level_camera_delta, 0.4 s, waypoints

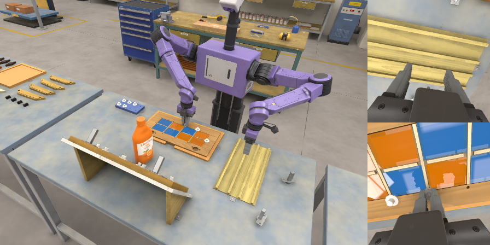R 43 829 1067, 0 100 0, -89 0 46, 11. L 340 756 804, 0 100 0, 46 0 89, 67. Base. Camera 865, 2 61 79, 100 -4 0

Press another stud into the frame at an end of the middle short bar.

R500516500499500500489 L499501499500500500500 B500500500
